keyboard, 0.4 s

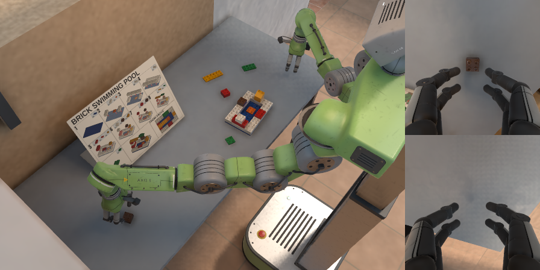R 417 1180 1202, 0 100 0, 29 0 96, 50, tips 19 -33 147, 18 33 147, -18 33 147, -18 -33 146. L -281 1186 493, 0 100 0, -28 0 -96, 45, tips 18 30 146, 18 -31 147, -18 -31 146, -18 30 146. Base. Camera 1249, 0 82 57, 100 0 0

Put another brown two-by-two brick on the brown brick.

L> a1 f34
